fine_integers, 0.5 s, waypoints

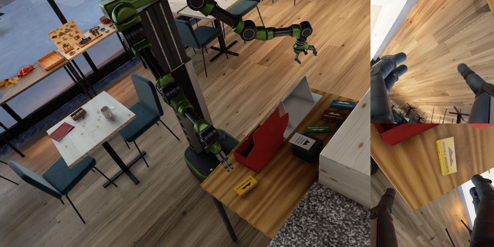R 672 -240 985, 27 6 -96, 95 -15 26, 126, tips 0 -75 146, 12 74 147, -12 74 147. L 427 715 965, 10 40 -91, -52 -76 -39, 87, tips 0 53 145, 12 -51 146, -12 -51 146. Base. Camera 1467 -601 2102, -71 23 -66, 54 79 -30
67231,-24048,98502,22595,19491,3684,12610,0,-7486,14558,1152,7365,14673,-1152,7365,14673,42661,71472,96479,-26081,7625,191,8730,0,5309,14547,1152,-5130,14635,-1152,-5130,14635,0,0,0

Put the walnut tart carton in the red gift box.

67524,-23958,98347,22612,19509,3644,12610,0,-7483,14560,1151,7360,14675,-1152,7360,14675,42907,71504,96239,-26092,7624,189,8739,0,5338,14544,1152,-5169,14633,-1151,-5169,14633,9577,1092,-194
